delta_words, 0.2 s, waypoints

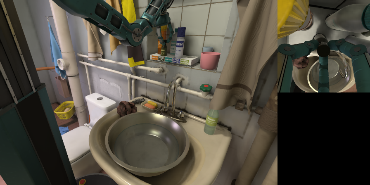R 152 75 867, 26 95 17, 46 3 -89, 19, tips 0 -19 153, 15 8 152, -15 9 152. Base. Camera 577, -1 42 91, 100 1 0

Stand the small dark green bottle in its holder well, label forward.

R away 1 close 14t500501499i499499499m501498499 B500500500
